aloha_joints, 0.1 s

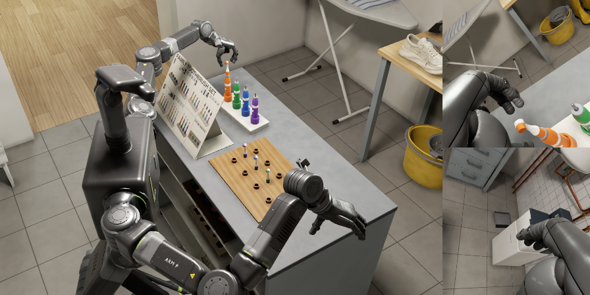R joints 93 44 -65 91 -114 90 -139, 559 -235 390, 0 0 -100, 100 0 0, 96, tips 15 -12 123, 21 106 124, 4 106 125, -13 107 122, -28 104 102. L joints 62 91 -61 46 103 -53 -21, 330 821 240, 3 1 -100, -88 -48 -4, 43, tips 14 -18 124, 24 -76 125, 6 -75 125, -10 -41 61, -22 -40 56. Torso joints 385. Base. Camera 255 -985 1398, 1 73 -68, 100 -4 -3
[1.078, 1.591, -1.069, 0.802, 1.799, -0.931, -0.360, 0.44, 0.014, -0.018, 0.124, 0.024, -0.076, 0.125, 0.006, -0.075, 0.125, -0.010, -0.041, 0.061, -0.022, -0.040, 0.056, 1.618, 0.767, -1.129, 1.584, -1.992, 1.574, -2.422, 1.00, 0.015, -0.012, 0.123, 0.021, 0.106, 0.124, 0.004, 0.106, 0.125, -0.013, 0.107, 0.122, -0.028, 0.104, 0.102, 0.385, 0.000, 0.000, 0.000]

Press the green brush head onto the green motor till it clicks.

[1.057, 1.669, -1.072, 1.009, 1.739, -0.911, -0.187, 0.46, 0.014, -0.017, 0.124, 0.024, -0.077, 0.125, 0.006, -0.076, 0.125, -0.010, -0.040, 0.066, -0.021, -0.039, 0.059, 1.618, 0.767, -1.129, 1.585, -1.992, 1.574, -2.421, 1.00, 0.015, -0.012, 0.123, 0.021, 0.106, 0.124, 0.004, 0.106, 0.125, -0.013, 0.107, 0.122, -0.028, 0.104, 0.102, 0.385, 0.000, 0.000, 0.000]
